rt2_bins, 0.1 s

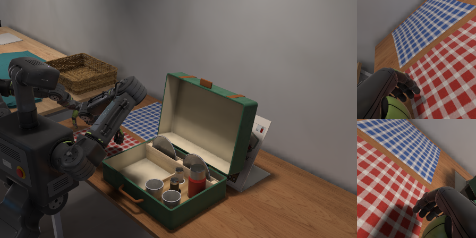R 414 37 55, 0 1 -100, 98 -18 0, 50, tips 15 14 124, 21 79 125, 4 79 126, -13 80 122, -28 82 109. L 454 264 57, 0 1 -100, -99 17 0, 50, tips 15 -14 124, 21 -79 125, 4 -79 126, -13 -80 121, -27 -82 109. Base. Camera -696 -1196 1021, 71 54 -46, 61 -79 1

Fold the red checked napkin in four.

0 129 128 120 128 131 128 121 128 128 128 128 128 128 128 128 128 128 128 128 128 128 128 128 128 121 129 129 128 123 128 128 128 128 128 128 128 128 128 128 128 128 128 128 128 128 128 128
